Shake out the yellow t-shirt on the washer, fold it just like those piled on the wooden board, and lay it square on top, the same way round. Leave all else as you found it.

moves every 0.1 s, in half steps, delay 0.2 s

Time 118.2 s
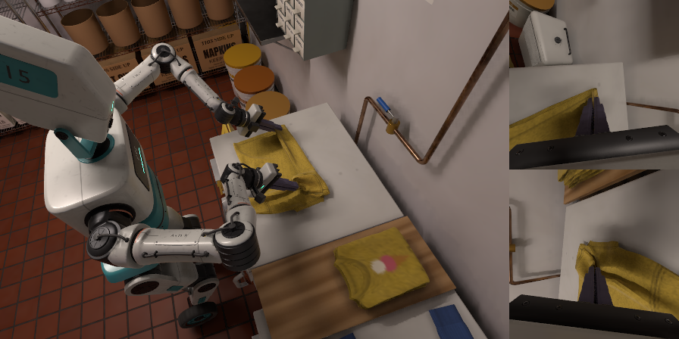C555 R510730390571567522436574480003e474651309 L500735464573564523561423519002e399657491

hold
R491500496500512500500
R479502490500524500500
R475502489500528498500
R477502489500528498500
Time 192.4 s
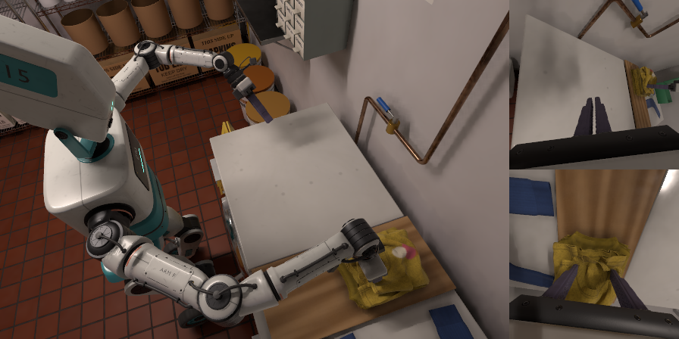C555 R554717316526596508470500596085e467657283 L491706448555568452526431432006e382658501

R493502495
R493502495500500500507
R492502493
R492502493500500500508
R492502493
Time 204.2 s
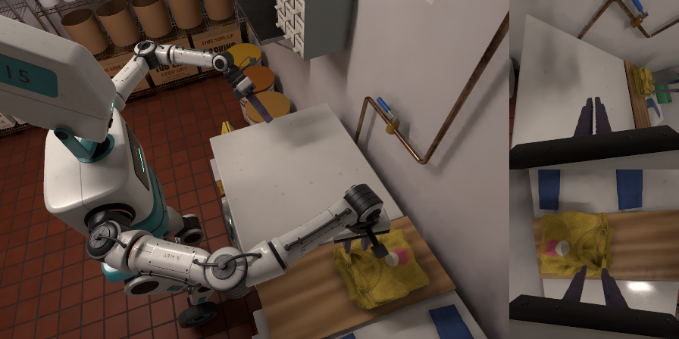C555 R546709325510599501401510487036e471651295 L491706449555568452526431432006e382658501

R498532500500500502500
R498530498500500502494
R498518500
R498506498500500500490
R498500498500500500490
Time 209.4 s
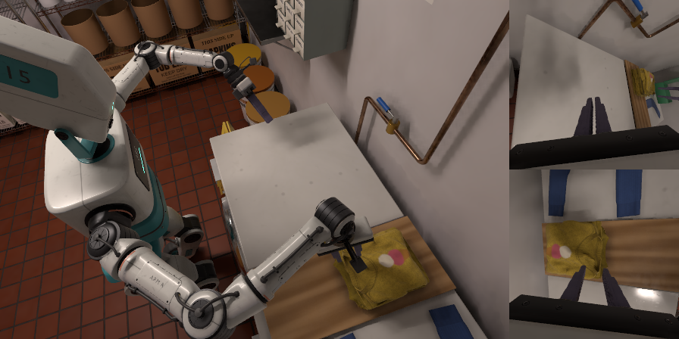C555 R540703318524597504404524484040e462652275 L491706448555568452526431432006e382659501

hold
R513500503510512498508
R528500504519524494516
R533502503523530493500
R534500505523530493524e497502495
R534498505523528491500
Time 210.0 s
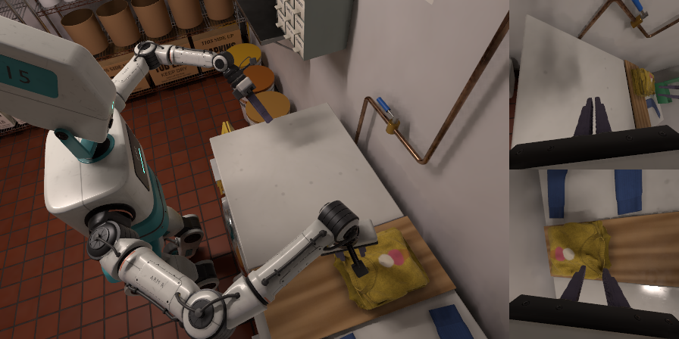C555 R543703319526596508404527494040e462652275 L491706448555568452526431432006e382659501

R533498503523528491507
R533502503523530493500
R536500504523530493508
R535498502523528491500
R533498503523528491508
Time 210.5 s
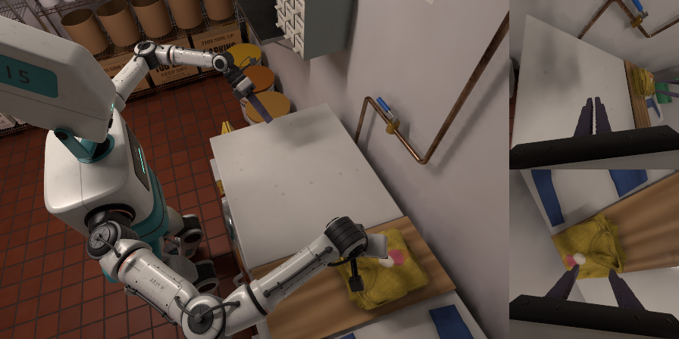C555 R552703320536591520409531527072e461654273 L491706448555568452526431432006e382658501

R533500503523528493500
R535498502523528493508
R535498501523530491500
R535498501523530491508
R533498501523528491500
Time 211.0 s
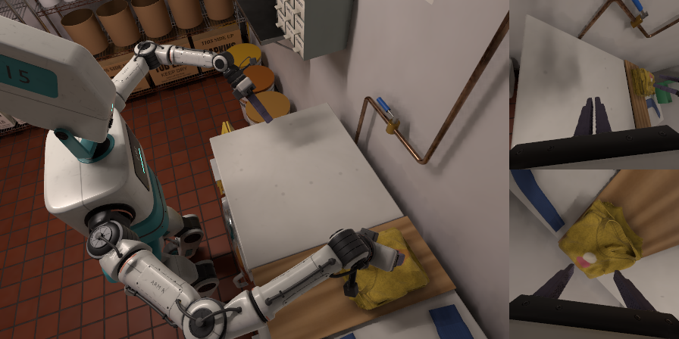C555 R562703321549583527422527557096e461657272 L491706448555568452526431432006e382658501

R533498501523528491508
R533498501523528493500e502502502
R535498501523528493508
R535496501523528491500
R533500501521528493508
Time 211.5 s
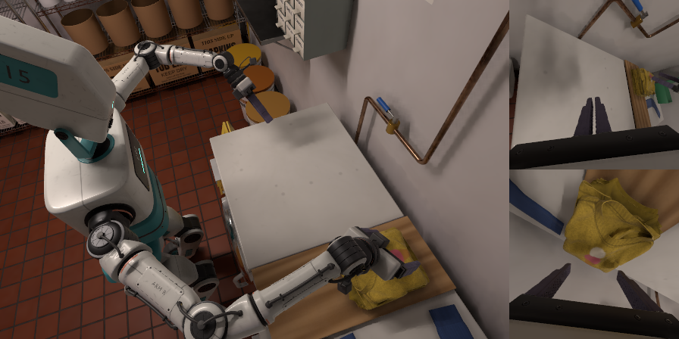C555 R571702321562573529443517580112e460659272 L491706448555568452526431432006e382658501

R533498501521528493500
R533504499521528491500
R529534500516518488500
R521562504508506488500
R513556503502500491500
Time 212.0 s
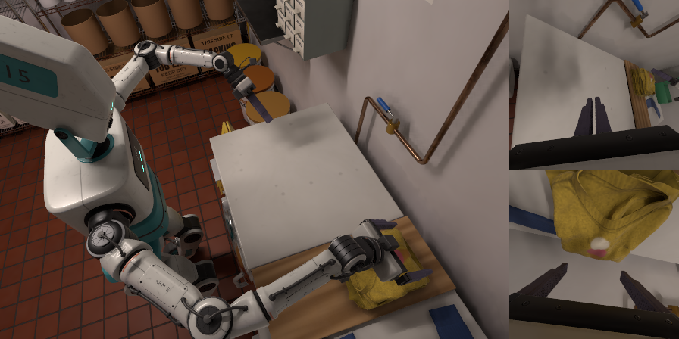C555 R580702321574563524468502595128e462661274 L491706449555568452526431432006e382658501

R504532501
R500520500
R500518500
R502520500
R502518500
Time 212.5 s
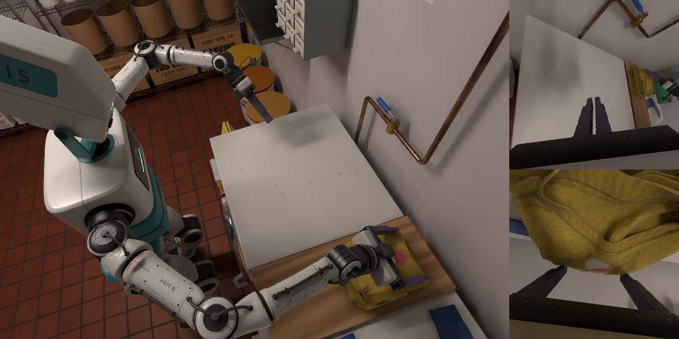C555 R583714322578557525470500595128e462667275 L491706448555568452526431432006e382658501

R500512500
hold
hold
hold
R500484500500500502500e504486501
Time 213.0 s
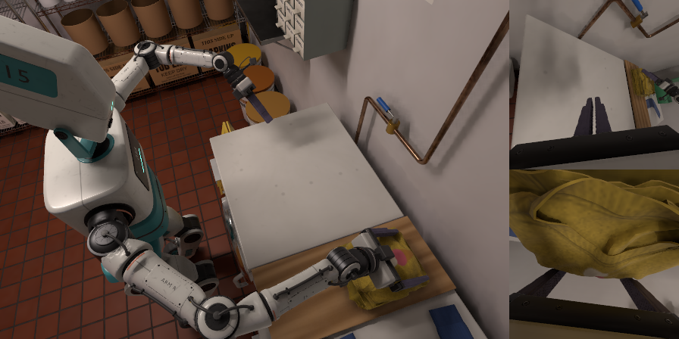C555 R583717322578557525470500595128e462668275 L491706448555568452526431432006e382658501

R500466500
R498454500
R498456498500500502490
R500472498500500500460
R500490498502500498460
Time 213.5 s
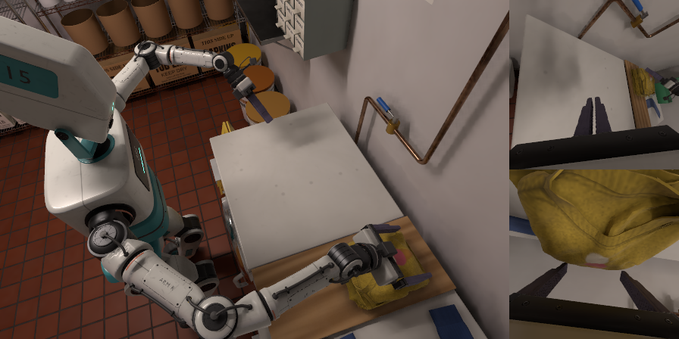C555 R583709322578557525470500595128e462665275 L491706448555568452526431432006e382659501

R500498498501500496460
R500498498501500496460
R500500498502500498460
R500502498502500498460
R500512498500500498460
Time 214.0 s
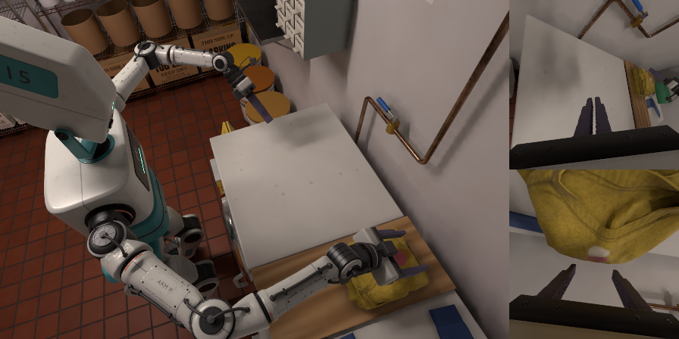C555 R583707321579556525470500595088e461664273 L491706448555568452526431432006e382659501

R500526500500500498469
R500532500
R500532500
R498532500502500498500
R500530500
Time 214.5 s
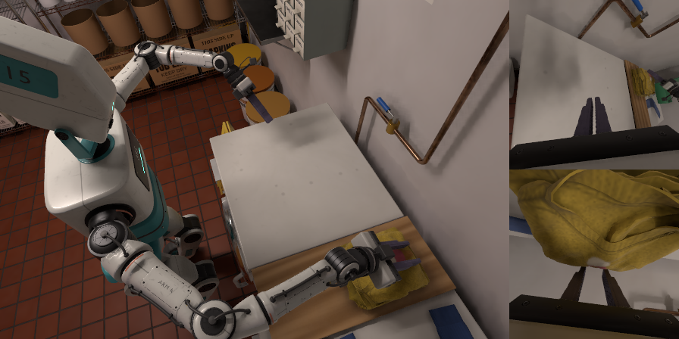C555 R583712321580554525470500595040e461666273 L491706448555568452526431432006e382659501

R500520500
R500506500
R496486499498500502500
R493466497
R493450497498500502500
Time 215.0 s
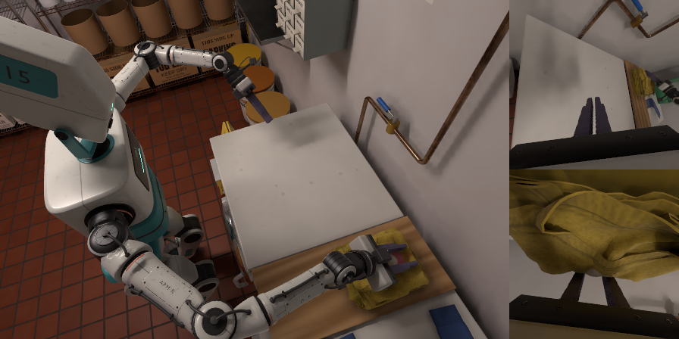C555 R583716321581553526470500595040e461668273 L491706448555568452526431432006e382659501

R487450497499500504500e494474489
R463468492499500506500
R442488486497500507500
R457496489
hold
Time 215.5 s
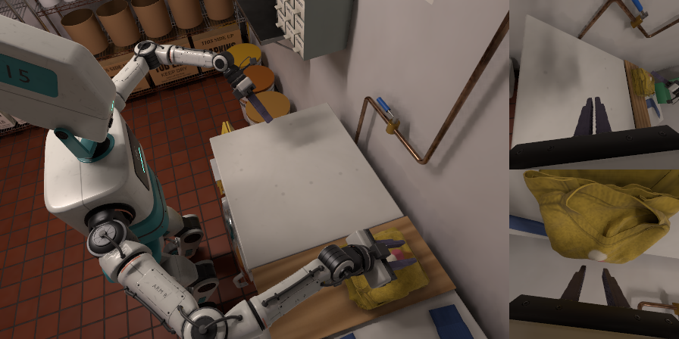C555 R577706319579557525470500595040e458663269 L491706449555568452526431432006e382658501

R500500500500500502500
hold
hold
hold
hold
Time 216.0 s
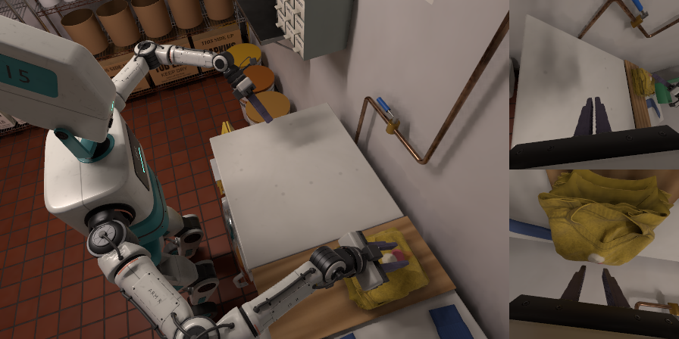C555 R573706318578558524470500595040e455663265 L491706448555568452526431432006e382658501

R490512502502500498486
R482522502501500496500
R487526499501500494500
R496526499
R498526500502498498500
R498526500502498498500
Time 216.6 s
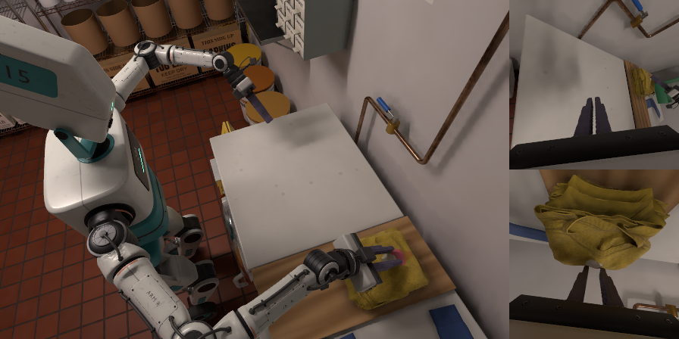C555 R570709318579555525470500596026e453664263 L491706448555568452526431432006e382658501

R498526498499500496500
R498524500
R498518500500500500500
R500506500
R500488498
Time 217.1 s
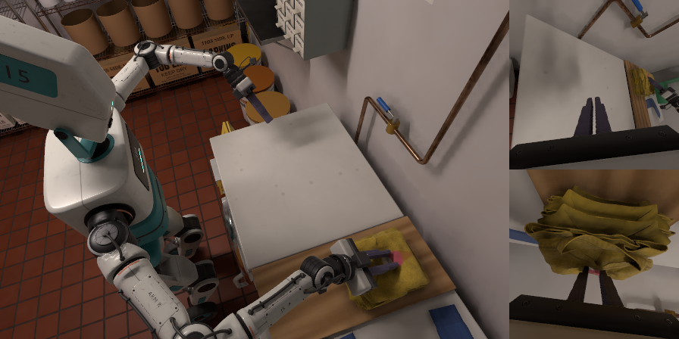C555 R570716319581553525470501595026e452667263 L491706448555568452526431432006e382658501

R502468498
R502452498
R500452498500500500540
R502470498500500500540
R503488497500500500540
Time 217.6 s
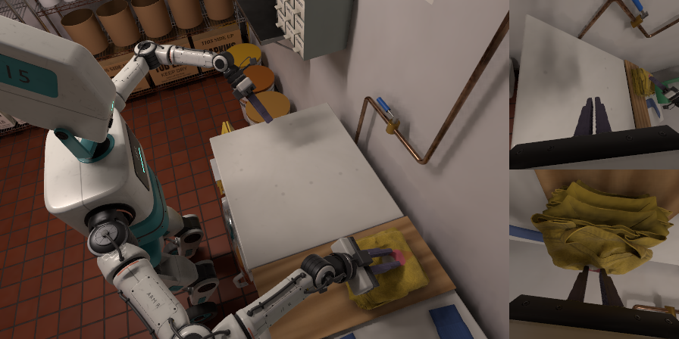C555 R570710318581553526470500595026e452665262 L491706448555568452526431432006e382658501

R504500499500500500540
R502500500500500500540
R502500500500500500540
R502502498500500500540
R502514500500500500540
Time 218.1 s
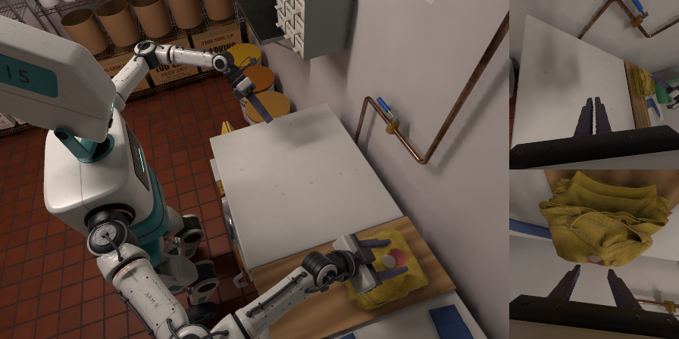C555 R571706318581553526470500595066e452664262 L491706448555568452526431432006e382658501

R500528500500500500526e502500502
R500534500
R500532500
R498532500
R500530500
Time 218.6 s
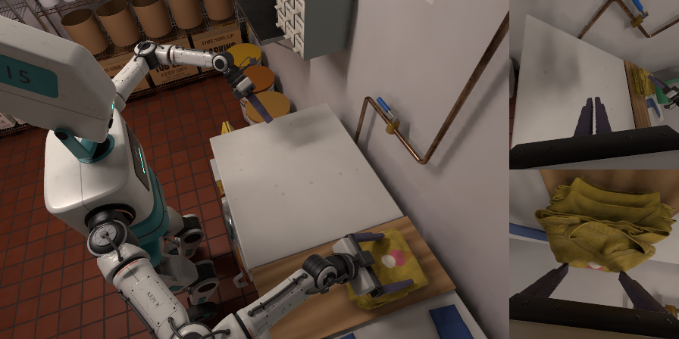C555 R571711317581553526470500595122e452665262 L491706448555568452526431432006e382658501

R500520500
R500508500
R496486499499500504500
R494466499499502506500
R494452499499500506500
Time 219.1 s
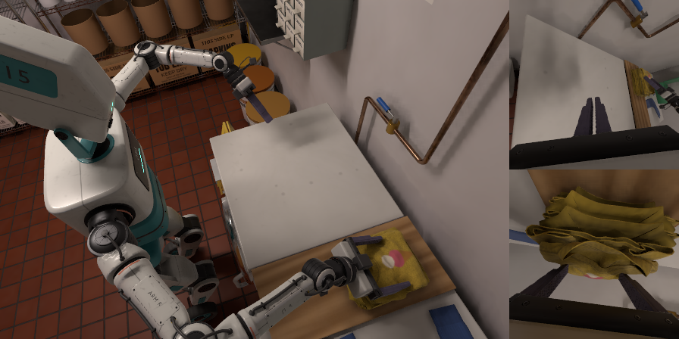C555 R571716318581552526470501595122e453666263 L491705448555568452526431432006e382658501

R490452500498500509490
R474470495496500517500
R457488491493500524478
R450494488492500528500
R453494490492500528500
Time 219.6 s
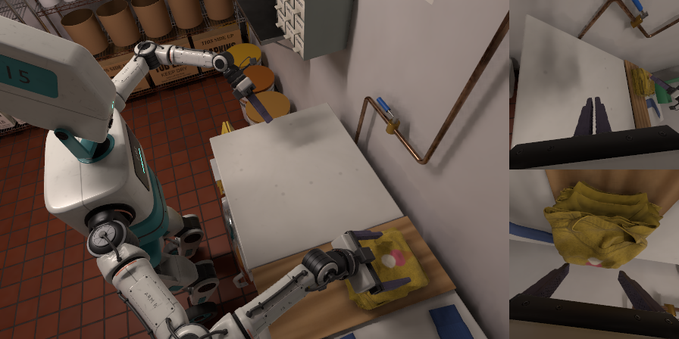C555 R567706317576560524470500595111e452662262 L491706448555568452526431432006e382658501

R470498494494500518500
R489500498
hold
hold
R489516498
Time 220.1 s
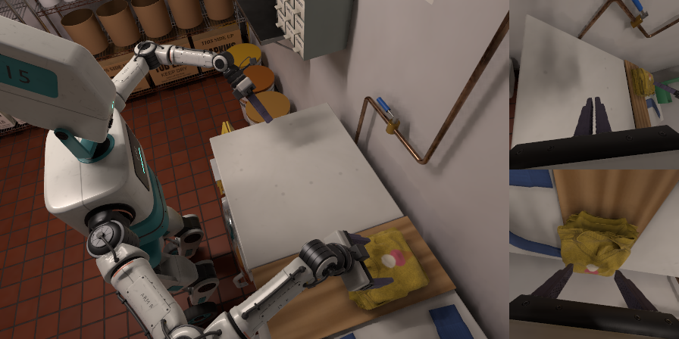C555 R558705315564574520470500595100e451660261 L491706448555568452526431432006e382658501

R479532496500500500496
R474540493
R474538493
R474530493
R476522493502500502500
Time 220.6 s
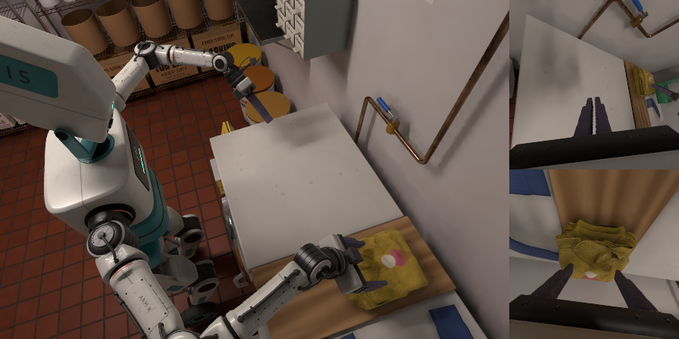C555 R554710314564574520470500595100e449661259 L491706448555568452526431432006e382658501

R480512494
R485506495
R487502497
R485502497
R485502495
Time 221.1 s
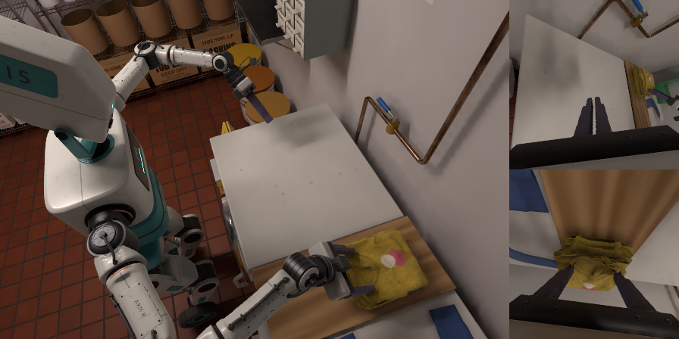C555 R548716312564574520470499595096e444662255 L491706448555568452526431432006e382658501

R487504495
R491506496
R494510499
R496510499
R496510499
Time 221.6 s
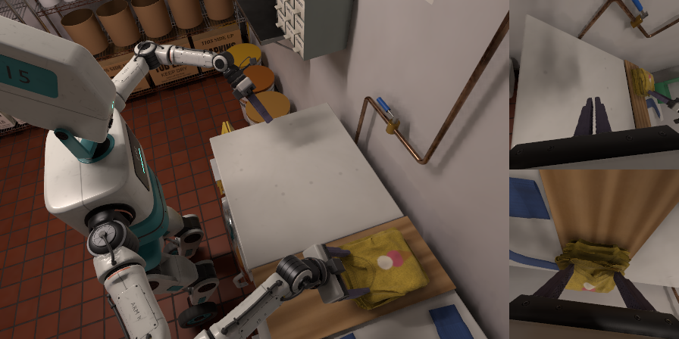C555 R545716311564574520470499595096e441662253 L491706448555568452526431432006e382658501

R496508499
hold
hold
R496488499499500504500
R493472497497500505500
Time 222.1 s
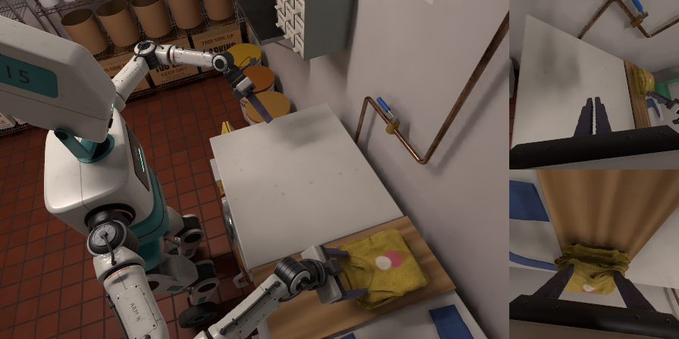C555 R544718311564574521470499595096e441663253 L491706448555568452526431432006e382658501

R495460497497500505500
R496460499497500507508e510488508
R504464501495500515500e527482519 Le500496498
R511470504493500522516
R513470505491500526500
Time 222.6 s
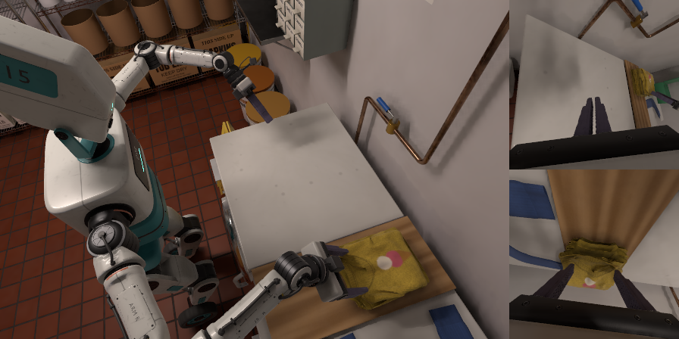C555 R543711311561577519470500595096e441661253 L491705448555568452526431432006e382658501

R512468508491500526508
R511468506491500526500
R511468506491500526508
R511468506491502526500
R511470506491502524500
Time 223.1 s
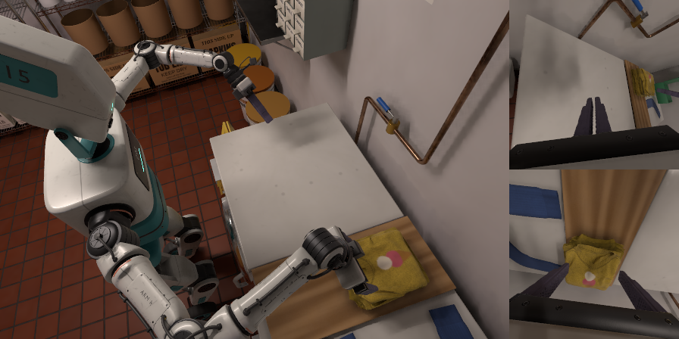C555 R546702312541590513470500595120e455655265 L491706448555568452526431432006e382658501

R505482503495500513500
R502494500
hold
hold
R471494498500500498500 L479492496500500500524
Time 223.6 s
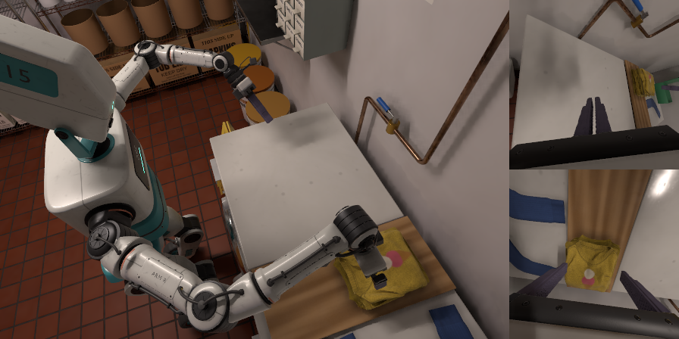C555 R548696313526596508470500595128e464650279 L491706449555568452526431432006e382658501

R443488494501500496500 L459482491500500500540
R430484489501500494500 L448474489500500500540
R430484491501500496500e453502443 L450474488500500500540
R433486494503500495500 L451478490500500502540
R433486492503500495500 L451478490500500502540
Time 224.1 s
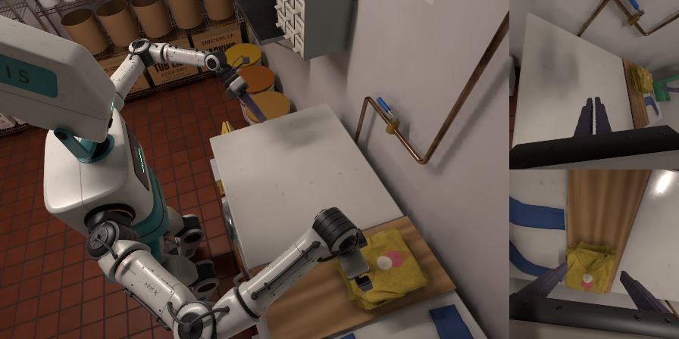C555 R538694312529595508470501595128e457652269 L484702447555568452526431432006e376657503

R432486490503500495500 L451478490500502500540
R433486492 L451478490500502500540
R431486493502500498500 L451478490498500500540e462488504
R435488494501500496500 L455478489498500500540
R460492494502500498500 L472486492500500500540
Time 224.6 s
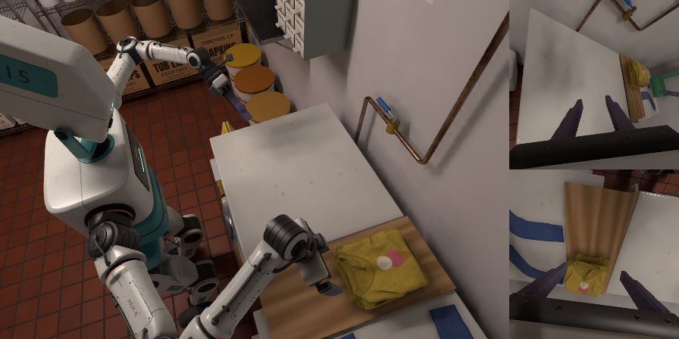C555 R520690309534594510470501595128e445654256 L470696444555569452526432432065e364655505

R487498499 L491496498500502502522
hold
hold
hold
hold
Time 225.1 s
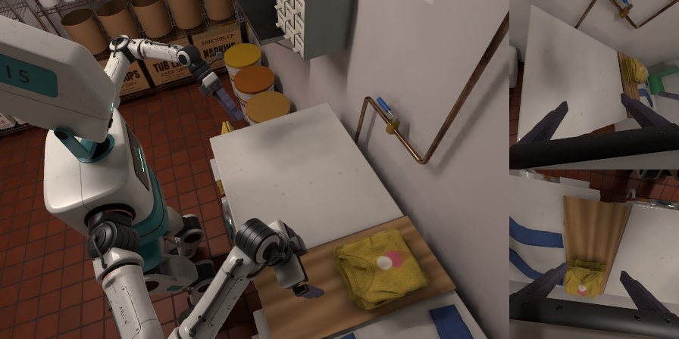C555 R511688308536593511470501595128e439656252 L464693443554569452526432432127e359654506

hold
hold
hold
hold
hold
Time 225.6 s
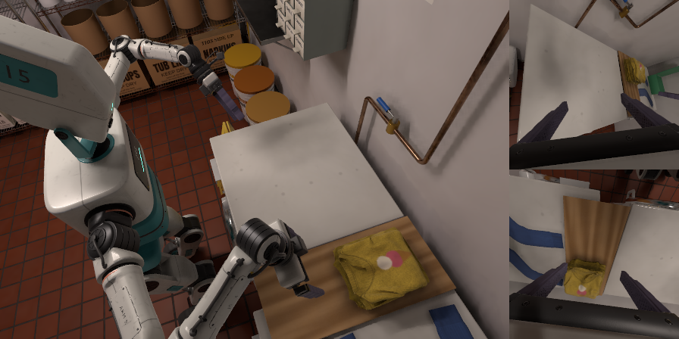C555 R511688308536593511470501595128e439656252 L464693443554569452526432432127e359654506

hold
hold
hold
hold
hold
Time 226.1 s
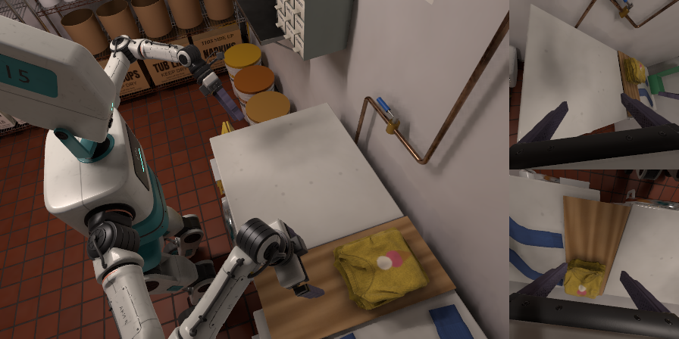C555 R511688308536593511470501595128e439656252 L464693443554569452526432432127e359654506

done
